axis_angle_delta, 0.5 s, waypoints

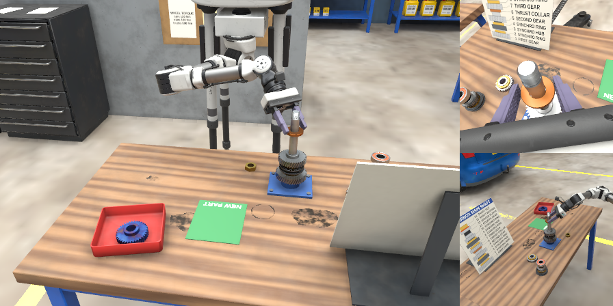R 757 246 214, 67 48 -58, 58 -81 0, 52. Base. Camera 1751 242 726, -84 -16 -52, -18 98 -2

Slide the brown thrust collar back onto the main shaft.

position: -0.2 0.0 -6.7; rotation: -0.13 -0.08 0.99 0.1; gripper: 4.3
base: 0.0 0.0 0.0
